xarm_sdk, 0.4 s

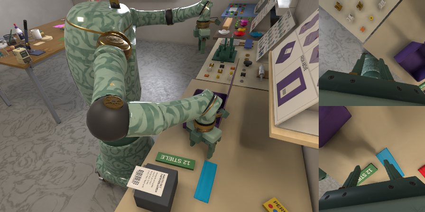R 364 -436 811, 0 0 -100, 57 -82 0, 67. L 516 114 953, 1 -1 -100, -2 -100 1, 39. Base. Camera 201 -839 1360, 5 78 -63, 99 -11 -7
right.set_servo_cartesian([363.9, -436.0, 811.3, 179.8, -0.2, 35.1])
right.set_gripper_position(519)
left.set_servo_cartesian([515.7, 113.9, 953.4, 179.5, -0.3, -1.3])
left.set_gripper_position(303)
base.move(0.0, 0.0, 0.0)

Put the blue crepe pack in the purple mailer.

right.set_servo_cartesian([365.5, -514.7, 784.5, 179.7, 0.0, 56.5])
left.set_servo_cartesian([515.9, 114.0, 953.3, 179.5, -0.3, -1.3])
